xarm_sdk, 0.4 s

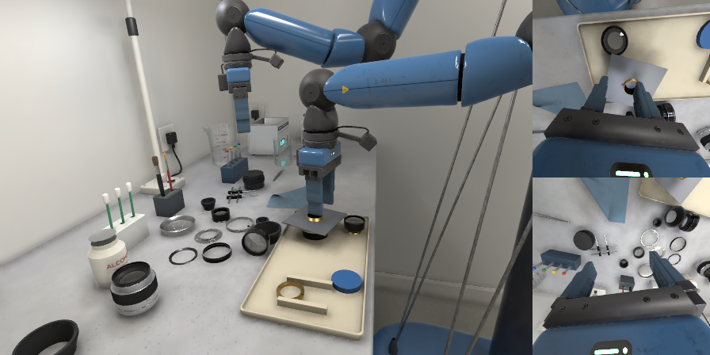R 549 -199 215, 0 0 -100, 0 100 0, 94. L 405 -38 65, 0 0 -100, 62 79 0, 46. Base. Camera 544 517 330, -5 -94 -33, -99 8 -7
right.set_servo_cartesian([549.4, -198.7, 215.2, 180.0, 0.0, 180.0])
right.set_gripper_position(850)
left.set_servo_cartesian([404.9, -38.4, 65.3, -179.9, -0.1, 141.8])
left.set_gripper_position(418)
base.move(0.0, 0.0, 0.0)

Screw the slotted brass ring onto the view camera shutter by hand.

right.set_servo_cartesian([549.3, -198.4, 215.4, 180.0, 0.0, 180.0])
left.set_servo_cartesian([439.6, 29.1, 69.5, -179.9, -0.1, 175.7])
left.set_gripper_position(481)
